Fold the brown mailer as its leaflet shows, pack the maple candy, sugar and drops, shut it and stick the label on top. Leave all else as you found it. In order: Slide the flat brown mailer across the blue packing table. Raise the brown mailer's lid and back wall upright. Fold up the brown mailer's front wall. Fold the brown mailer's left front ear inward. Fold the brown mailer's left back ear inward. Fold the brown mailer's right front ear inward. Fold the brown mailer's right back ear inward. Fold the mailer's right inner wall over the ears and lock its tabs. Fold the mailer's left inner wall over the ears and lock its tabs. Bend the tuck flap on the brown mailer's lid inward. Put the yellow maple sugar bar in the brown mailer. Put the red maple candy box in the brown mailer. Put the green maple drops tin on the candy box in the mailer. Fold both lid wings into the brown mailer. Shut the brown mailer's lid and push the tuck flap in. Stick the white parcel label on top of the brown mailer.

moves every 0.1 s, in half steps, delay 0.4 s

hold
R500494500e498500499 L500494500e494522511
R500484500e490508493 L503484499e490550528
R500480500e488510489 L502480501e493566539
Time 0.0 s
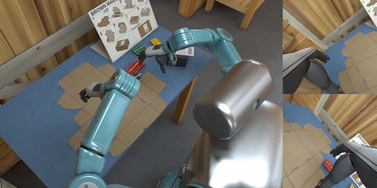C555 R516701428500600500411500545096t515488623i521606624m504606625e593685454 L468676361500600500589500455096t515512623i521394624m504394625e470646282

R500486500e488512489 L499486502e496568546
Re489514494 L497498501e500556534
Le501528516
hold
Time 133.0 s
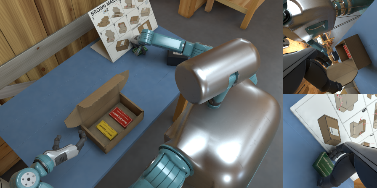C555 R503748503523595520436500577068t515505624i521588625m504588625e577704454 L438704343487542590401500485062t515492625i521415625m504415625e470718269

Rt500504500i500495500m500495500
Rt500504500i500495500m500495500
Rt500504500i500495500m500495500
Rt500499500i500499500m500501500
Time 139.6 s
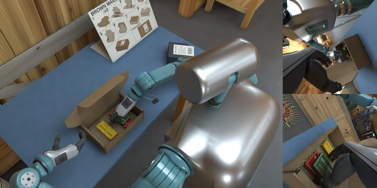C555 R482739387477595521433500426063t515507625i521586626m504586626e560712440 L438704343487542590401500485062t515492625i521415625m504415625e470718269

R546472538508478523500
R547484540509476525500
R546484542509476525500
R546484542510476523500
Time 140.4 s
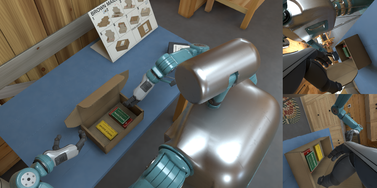C555 R495716396450584522451493413062t515508625i521586625m504586625e576704453 L438704343487542590401500485062t515492625i521415625m504415625e470718269

R514484539509478525500
R499484536510478523500
R490484536512478524500
R487482534511478526500
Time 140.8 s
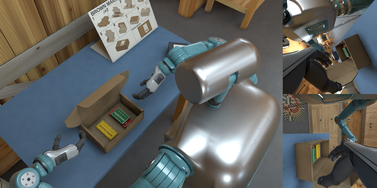C555 R504712404432571517468493405062t515508625i521586625m504586625e597700459 L438704343487542590401500485062t515492625i521415625m504415625e470718269

R488484532509478525500
R490486528508482520500
R492490520508488515500
R494494511504492509500e502498501
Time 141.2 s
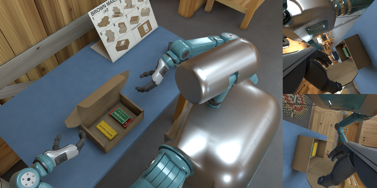C555 R504708412418557510485495401062t515508625i521586625m504586625e608694460 L438704343487542590401500485062t515492625i521415625m504415625e470718269

hold
R500500500
hold
hold
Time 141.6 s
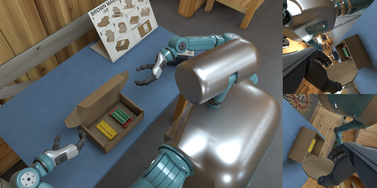C555 R501705417410544502498500400062t515508625i521586625m504586625e610695460 L438704343487542590401500485062t515492625i521415625m504415625e470718269

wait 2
R500500504 L501500503 B499501500
R499500506 L499500506 B497502500
R498500508 L498500508 B496504499
R499500511 L500500509 B496505499
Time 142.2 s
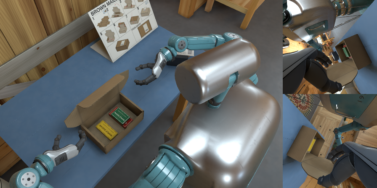C555 R501704418409542500500500400062t515508625i521586625m504586625e610694460 L438704343487542590401500485062t515492625i521415625m504415625e470718269

R497500514 L500500513 B496505499
R498500517 L501500516 B494506499
R499500520 L500500518 B493507499
R499500520 L500500518500498500500 B492508498
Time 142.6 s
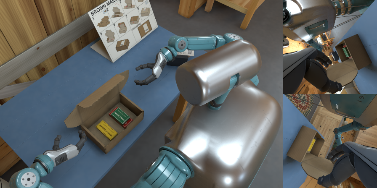C555 R501704417409542500500500400062t515508625i521586625m504586625e611694458 L438704343487542590401500486062t515492625i521415625m504415625e470718268

R497500523 L498500521 B492509498
R496500525 L499500524 B491510498
R495500527500498500500 L498500526 B491510498
R497500528 L498500526 B490511498
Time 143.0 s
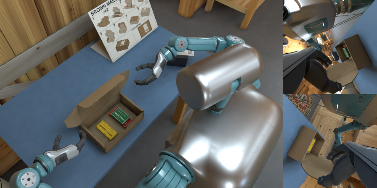C555 R501704418409542501499500400062t515508625i521586625m504586625e611694455 L438704343487542590401500486062t515492625i521415625m504415625e469718266

R498500530 L499500529500498500500 B490511498
R496500529 L499500529 B489512498
R495500531 L499500529 B489512498
R494500533 L499500529 B489512498
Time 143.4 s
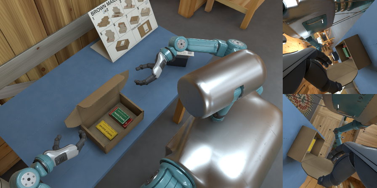C555 R501704418409542500500500400062t515508625i521586625m504586625e612695449 L438704343487542590401500486062t515492625i521415625m504415625e467718264

R497500532500498500500 L499500529 B489512498
R497500532 L498500530 B489512498
R495498531 L499500529500498500500 B489512498
R495500531 L499500529 B489512498
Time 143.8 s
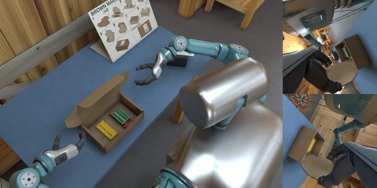C555 R501704417409542501499500400062t515508625i521586625m504586625e612695441 L438704343487542590401500486062t515492625i521415625m504415625e466718262

R498500530 L499500527 B489511498
R497500528 L499498527 B490511498
R497500528 L498498526 B491510498
R495500527500498500500 L497500523500498500500 B491510498
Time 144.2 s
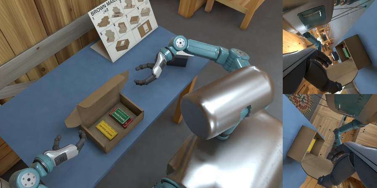C555 R501704417409542500500500400062t515508625i521586625m504586625e611696434 L438704343487542590401500486062t515492625i521415625m504415625e464718260

R496500525 L500502522 B492509498
R498500521 L500500521 B492508498
R497500519e495492504 L499500520 B493507499
R498500517 L499500515 B494507499
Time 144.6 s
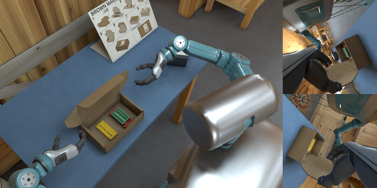C555 R501704417409542501499500400062t515508625i521586625m504586625e610696428 L438704343487542590401500486062t515492625i521415625m504415625e463718258

R499500515 L499500511 B495506499
R499502511 L499500511 B496504499
R500500509 L502500510 B497503500
L501500507 B498502500
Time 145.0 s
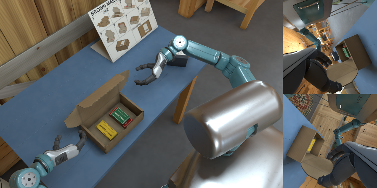C555 R501704417409542500500500400062t515508625i521586625m504586625e609696423 L438704343487543590401500486062t515492625i521415625m504415625e462718257

R498500504
hold
hold
hold
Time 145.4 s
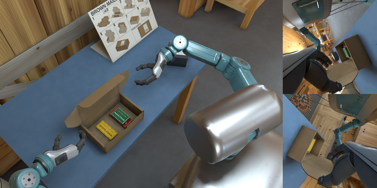C555 R501704417409542501499500400062t515508625i521586625m504586625e608695420 L438704343487542590401500486062t515492625i521415625m504415625e461717256

L500500500
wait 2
R486502501 L492502516500504500500
R470506502 L482504534500508500500
R455510504 L481508553
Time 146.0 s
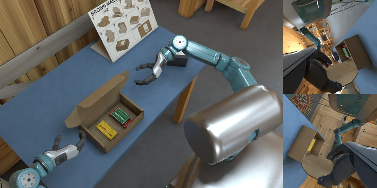C555 R501704418409542501499500400062t515508625i521586625m504586625e608695420 L438704343487542590401500486062t515492625i521415625m504415625e461717256

R448512504 L487510563500504500500
R445512505 L491512568
R445510505 L492512566
R455508504 L495510556
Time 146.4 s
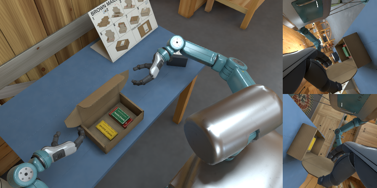C555 R497705418409542500499500400062t515508625i521586625m504586625e605696420 L436705347490542590401500489062t515492625i521415625m504415625e460716260

R467506503 L496508543
R481504501 L499504524
hold
L500500500
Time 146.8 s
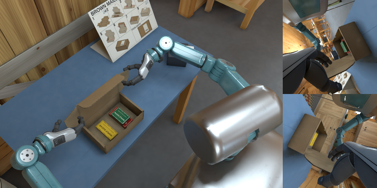C555 R485707419409542500500500400062t515508625i521586625m504586625e593698419 L434707361492542590400500491062t515492625i521415625m504415625e458712272

hold
Rt500501500i500497500m500497500 L500500500500498500500t500497500i500503500m500503500
R504500497500506500500t500507500i500492500m500492500 L504500497500492500500t500492500i500508500m500508500
R505500494500514500500t500510500i500488500m500488500 L507500495500486500500t500488500i500512500m500512500
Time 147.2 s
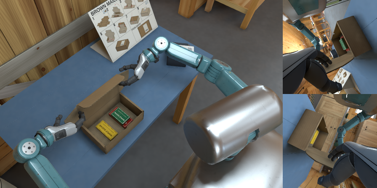C555 R482708419409542501499500400062t515508625i521586625m504586625e588698419 L434708366492542590400500491062t515492625i521415625m504415625e458711276

R507500490500518500500t500510500i500488500m500488500 L512500495500482500500t500489500i500512500m500512500
R507500490500520500500t500510500i500489500m500488500e536496505 L512500495500480500500t500490500i500511500m500511500
R506500489500520500500t500502500i500495500m500500499 L512500495500480500500t500497500i500505500m500505500
R506500489500520500500t500499499i500499500m500499499 L511500497500480500500t500498499i500502499m500501499
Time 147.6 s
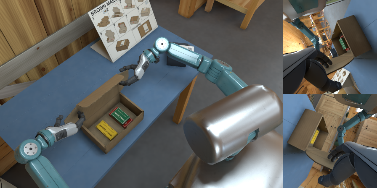C555 R483708419409542503496500400054t515512625i521581625m504581626e589698419 L434708365488542590401500487053t515487625i521420625m504420625e459712275

R505500487500520500500t501507498i500496499m500497499 L511500497500480500500t501489497i499505498m500502498
R506500489500520500500t501517496i500491497m500493498 L510500494500480500500t502480495i499511497m500505498
R506500489500520500500t501520496i500489497m500493498 L510500494502480501500t502480495i499511497m500507498
R506500489500520500500t500517497i500491498m500491498 L512500495500482500500t501484496i500510497m501510498
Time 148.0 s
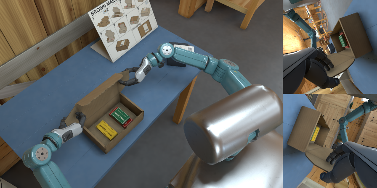C555 R484708417411542517482500402037t515519625i521569625m504572625e597698420 L436708364475543587404500473034t515479625i521432626m504430626e462717270

R506500489500518500500t500512497i500493498m500492498 L511502497500482500500t499490497i500508498m501511497
R505500491500516500500m500493498 L508502497500484500500t499497500i500506499m500508498
R503500495500510500500t500505500i500494499m500492499 L504502497500490500500t499501501i500502500m500503500
Rt499496502i500500501m500496500 Lt499503502i500500501m500502501
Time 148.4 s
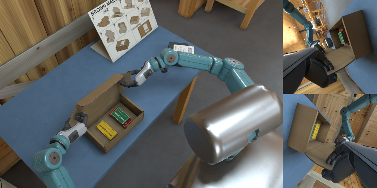C555 R485708416414543530467500405018t516531622i521560623m504568624e602697420 L437708363463542583409500459012t517464621i520441622m504433624e465721266

Rt499494503i500502502m500498501 L498500499500498500500t499505502i500498501m500501501
Rt500494501i500503501 Lt500505501i500497501
Rt501500500i500501501m500497500 Lt500504501m499500500
Rt501501500 Lt501500500i500499501m500502500
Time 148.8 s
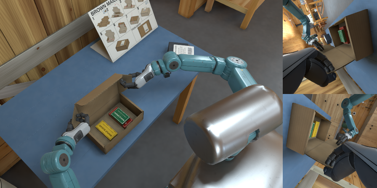C555 R486708414417542537459500409008t516537621i521556622m504563624e605695421 L439708362456542579413500451009t515464622i521444623m504437624e467724264

Rt501501500i500501501m500498500 Lt501499500i500499501m500501500
Rt500500501 Lt501499500
R500502500500504500500t501505499i500498499m500497499 L503502499500498500500t501493499i500503500m500502500
R502502496500508500500t501513496i499493497m501494498 L505500498500494500500t502486496i500508498m500505499
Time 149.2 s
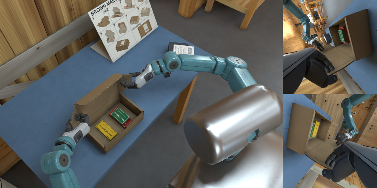C555 R486708414417542537459500409015t515530623i521558624m504563625e605695421 L439708362455542579413500451017t514470624i521441624m504437625e467724263

R504502493500510500500t502521493i499488496m501492497 L508500497500490500500t503478492i500512495m500507497
R504502493500510500500m501491497e506494501 L509500496500490500500t502482493i500510495m500509496
R504500493500510500500t502512496i500490496m500490496 L507500495500490500500t501487496i499511496m500511496
R504500493500510500500i500489496 L505500494500490500500t501490497i499511496
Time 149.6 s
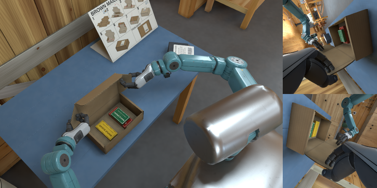C555 R487708414418542538458500409015t515530624i521558624m504563625e605695421 L439708362455542579413500450014t515468624i521442625m504437625e467724263

R504500493500512500500i499488495m500489496 L505500494500488500500m501511496
R506500492500512500500t501511496 L507500495500488500500t501489496i500512495m501512495
R506500489501512498500t501512496 L509500496500488500500t501488496
R504500484501512498500 L514500499500488500500
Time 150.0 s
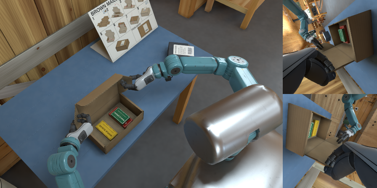C555 R487708412420542543452500412003t515539621i521555623m504561625e606694421 L441708361450542575417500445004t515460621i521445624m504438625e469725262

R500500478500510500500 L521500500500488500500
R500500475500510500500t502513495i500488495 L524500501500490500500t501486495i499511496m501510496
R496500473500508500500t502511497i501491497m500494498 L526500507500492500500
R488500471t502514495i500490496 L527502514t501484494m500506498
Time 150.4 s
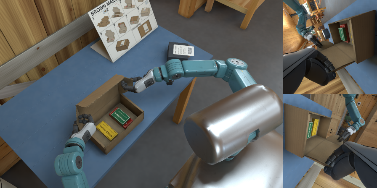C555 R488708410424542549446500416002t515539622i520554623m504559625e606696420 L443708360445542572421500439003t515460622i521446624m504439625e471727261

R488506471503502504500t502515494 L529506513503498504500i499510496
R496514469505500507500t501516494i499488495m500497499 L531514505506500505500t501484494i499511495
R508522468506498510500 L532522494508502506500i499512495
R514526473508498511500i500486494 L527526487509502509500i498513494
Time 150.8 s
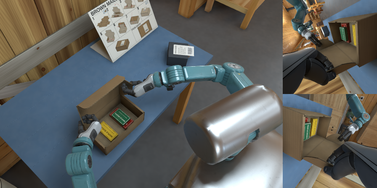C555 R488708405427542554441500419000t516538622i521552623m504554623e604701418 L447708361440542568425500434000t515461622i521448624m505446623e474730262

R517528477510498512500t501514495 L522530484511502510500
R517532480510498512500i500485493m500498500 L520532483511502510500
R518534482508498511500 L517534484511502510500e541516456
R517536484508498511500 L516534486511504510500e539512455
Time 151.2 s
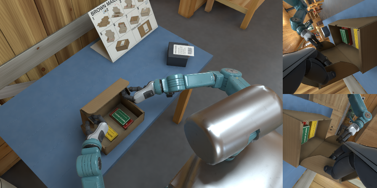C555 R488711399425536555441500419000t516540622i520553624m504553623e603707415 L453711361438536570425500434000t516459622i522447624m504447623e479733260

R514540487510498512500 L515536485511504508500e533508454
R513542489510498512500 L512538486511502508500e525502452
R512542490508498511500 L510540489511502510500e520496454
R511542492508498511500 L509540491511502510500t502485494i501515493m500503499e512490456
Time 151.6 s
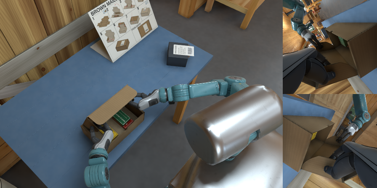C555 R492715396422525557441500419000t515540622i519553624m504552624e610713410 L457716358436525573425500434000t514459622i519446624m504447623e487736251

R507540495509498509500 L506538492511502508500e501488460
R505536496507498508500 L505534494510502507500e493488467
R504526497504498505500 L502524496e493490478
R501516498 L501512498501500503500e496494491
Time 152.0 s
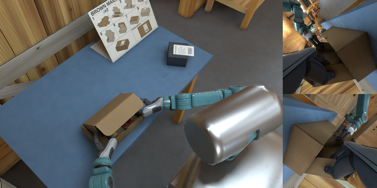C555 R495722393419513557442499418000t514540622i519553624m504552624e617720403 L460722355436514576424500435000t514459622i519446624m504447623e493737241

R500508500500500500500 Le498498499
R498506499
hold
hold
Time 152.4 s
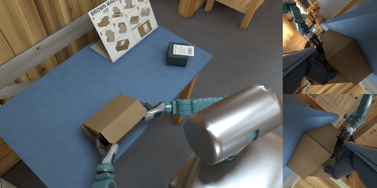C555 R497727392418506557443500418000t514540622i519552624m504552624e620724396 L461727353436506577423500436000t514459622i518447624m504447623e493735234

Ri500485493m500499500
L497500501t501492498i501508497m500501500
Rt504514495i502484492 Lt501500500i500501500m500501500
L497502496t500501500i500499500m500499500
L498502495t500501500i499498500m500498500
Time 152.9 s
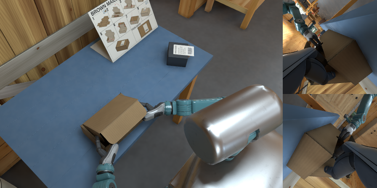C555 R497727392418506557443500418000t514539622i519552624m504552624e621725396 L461728353436506577423500436000t514459622i518447624m504447623e493734234

L508500484497502496500t500501500i500497500m500497500
L526498468491500491500t500501499i500497500m500497500e533502477
L529496454486500484500t501509500i500490500m500490501e544504473
L515492449480500478500t502519501i501484501m500484502
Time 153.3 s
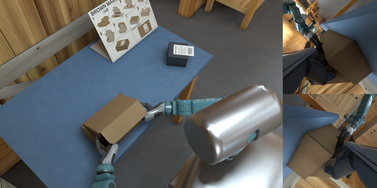C555 R497727392418506557443500418000t513539622i517552624m504553624e621725396 L461728353436506577423500436000t514462623i518446625m504446624e492734234

L498492452476500474500t501522502i502480501m500480502
Ri503484491m500499499 L483490455472500472500t501518501i502482501m500482501
L477488463472500472500i502489500
L470484471474500473500
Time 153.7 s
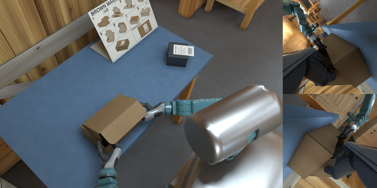C555 R497727392418506557443500418000t513539622i517552624m504553624e621725396 L465728347437515576423501436008t514465622i518442624m504442624e497734229

Ri501485493 L471482478474500473500e436476514
L471478482472502472500e431470520
L477474488478512477500e431464520
Rt502515494i497489494 L487470495486526488500e438462519
